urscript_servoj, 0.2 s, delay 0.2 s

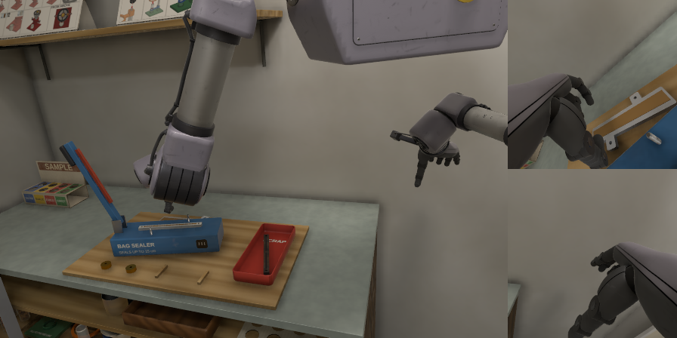R joints -36 7 131 143 60 -107, 304 -285 172, 33 -8 -94, 55 -79 26, 96, tips 15 -12 123, 26 105 124, 5 106 125, -16 106 122, -40 102 103. L joints 0 22 83 41 -34 -37, 515 407 103, 29 10 -95, -90 36 -24, 32, tips 15 -14 110, 24 -79 112, 5 -44 74, -11 -40 66, -27 -38 59. Torso joints 722. Base. Camera -562 318 570, 93 -14 -34, -18 -98 -9
servoj([-0.6356, 0.1170, 2.2942, 2.4957, 1.0481, -1.8740]) # right
rq_move(0) # right
set_thumb([0.015, -0.012, 0.123]) # right
set_index([0.026, 0.105, 0.124]) # right
set_middle([0.005, 0.106, 0.125]) # right
set_ring([-0.016, 0.106, 0.122]) # right
set_little([-0.040, 0.102, 0.103]) # right
servoj([-0.0031, 0.3926, 1.4569, 0.7089, -0.5874, -0.6498]) # left
rq_move(169) # left
set_thumb([0.015, -0.014, 0.110]) # left
set_index([0.024, -0.079, 0.112]) # left
set_middle([0.005, -0.044, 0.074]) # left
set_ring([-0.011, -0.040, 0.066]) # left
set_little([-0.027, -0.038, 0.059]) # left
set_torso([0.722])
set_base([0.000, 0.000, 0.0000])

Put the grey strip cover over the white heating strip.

servoj([-0.6350, 0.1180, 2.2941, 2.4966, 1.0487, -1.8739]) # right
servoj([0.0642, 0.3686, 1.3836, 0.7018, -0.6603, -0.6530]) # left
set_thumb([0.015, -0.013, 0.111]) # left
set_index([0.024, -0.079, 0.111]) # left
set_middle([0.005, -0.043, 0.074]) # left
